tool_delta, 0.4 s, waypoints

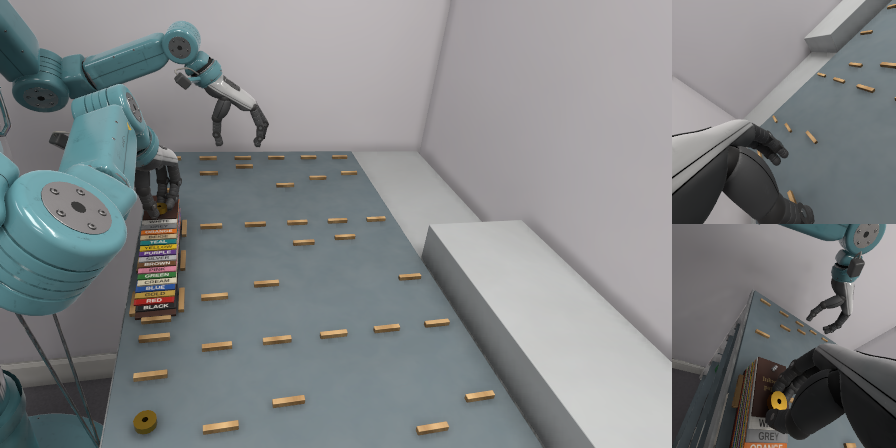R -259 430 705, 1 100 0, 25 -1 97, 18, tips 14 29 124, 23 63 125, 7 61 125. L -172 409 974, 0 100 0, -97 0 -24, 66, tips 15 -7 124, 21 -87 126, 4 -87 125. Base. Camera 512, 5 52 85, 99 -10 0

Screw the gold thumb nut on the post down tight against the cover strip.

R501501500500500455506t500497500i500504500m500504500 L500500501501499500499t500500500i501500500m499499500 B500500500
